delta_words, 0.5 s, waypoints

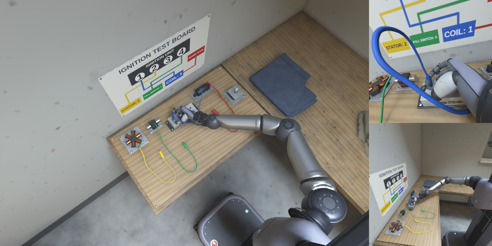R -52 966 408, -84 47 -26, -31 -2 95, 3, tips 16 28 90, 15 48 91, 6 38 52, -8 36 47. Base. Camera 1015, 1 93 37, 100 -1 0

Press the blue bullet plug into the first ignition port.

R right 1 down 7 near 2 tipaway 0 close 3t502521487i505480485m500500500r500500499
